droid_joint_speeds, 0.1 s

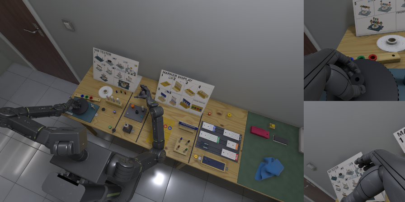R joints 32 26 -15 108 -108 51 -118, 565 -70 339, 2 99 -12, 100 -2 -2, 81, tips 13 -10 103, 18 89 104, 3 90 105, -11 90 102, -24 88 86. L joints 12 103 -60 124 -8 -24 142, 387 403 87, 23 -37 -90, -86 -50 -2, 20, tips 13 -21 104, 20 -54 105, 4 -55 105, -8 -36 47, -18 -35 43. Torso joints 749. Base. Camera 53 -374 1382, 41 16 -90, 37 -93 0

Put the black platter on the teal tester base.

[0.00, 0.00, 0.00, 0.00, 0.00, 0.00, 0.00, 0.00, 0.000, 0.000, 0.000, 0.000, 0.000, 0.000, 0.000, 0.000, 0.000, 0.000, 0.000, 0.000, 0.000, 0.000, 0.000, 0.01, -0.04, -0.04, -0.02, -0.05, -0.01, 0.02, 0.93, 0.000, 0.000, 0.000, 0.000, 0.000, 0.000, 0.000, 0.000, 0.000, 0.000, 0.000, 0.000, 0.000, 0.000, 0.000, 0.000, 0.000, 0.000, 0.00]
